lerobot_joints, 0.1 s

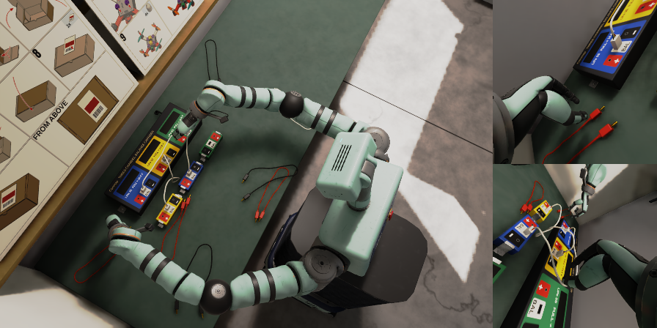R joints 100 26 -38 55 -125 79 120, 713 35 120, 31 10 -95, 24 96 17, 10, tips 13 23 104, 13 56 106, 6 36 62. L joints 108 73 -91 57 -82 60 151, 721 391 65, 0 0 -100, -96 29 0, 10, tips 12 -24 105, 12 -56 106, 6 -36 62. Torso joints 118. Base. Camera 323 490 1333, 11 -36 -93, -88 -47 8
{"right_j1.pos": 100.1, "right_j2.pos": 26.0, "right_j3.pos": -37.6, "right_j4.pos": 54.9, "right_j5.pos": -124.5, "right_j6.pos": 78.8, "right_j7.pos": 119.6, "right_grip.pos": 13, "right_thumb_x.pos": 12.7, "right_thumb_y.pos": 22.9, "right_thumb_z.pos": 104.5, "right_index_x.pos": 12.7, "right_index_y.pos": 55.5, "right_index_z.pos": 105.7, "right_middle_x.pos": 5.5, "right_middle_y.pos": 36.3, "right_middle_z.pos": 62.4, "left_j1.pos": 107.8, "left_j2.pos": 72.6, "left_j3.pos": -91.2, "left_j4.pos": 57.5, "left_j5.pos": -81.6, "left_j6.pos": 60.0, "left_j7.pos": 150.7, "left_grip.pos": 12, "left_thumb_x.pos": 12.4, "left_thumb_y.pos": -23.6, "left_thumb_z.pos": 104.6, "left_index_x.pos": 12.4, "left_index_y.pos": -56.1, "left_index_z.pos": 105.7, "left_middle_x.pos": 5.6, "left_middle_y.pos": -36.0, "left_middle_z.pos": 62.0, "t1.pos": 118.5, "forward.pos": 0.0, "left.pos": 0.0, "turn_left.pos": 0.0}

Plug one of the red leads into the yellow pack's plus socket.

{"right_j1.pos": 100.1, "right_j2.pos": 25.9, "right_j3.pos": -37.6, "right_j4.pos": 54.8, "right_j5.pos": -124.5, "right_j6.pos": 78.8, "right_j7.pos": 119.5, "right_grip.pos": 14, "right_thumb_x.pos": 11.7, "right_thumb_y.pos": 22.3, "right_thumb_z.pos": 104.5, "right_index_x.pos": 12.6, "right_index_y.pos": 55.6, "right_index_z.pos": 105.8, "right_middle_x.pos": 5.5, "right_middle_y.pos": 36.2, "right_middle_z.pos": 62.2, "left_j1.pos": 107.1, "left_j2.pos": 72.5, "left_j3.pos": -91.1, "left_j4.pos": 57.7, "left_j5.pos": -81.4, "left_j6.pos": 59.3, "left_j7.pos": 150.9, "left_grip.pos": 13, "left_thumb_x.pos": 12.5, "left_thumb_y.pos": -22.1, "left_thumb_z.pos": 104.6, "left_index_x.pos": 12.4, "left_index_y.pos": -55.5, "left_index_z.pos": 105.6, "left_middle_x.pos": 5.5, "left_middle_y.pos": -36.6, "left_middle_z.pos": 61.4, "t1.pos": 118.5, "forward.pos": 0.0, "left.pos": -0.1, "turn_left.pos": 0.0}
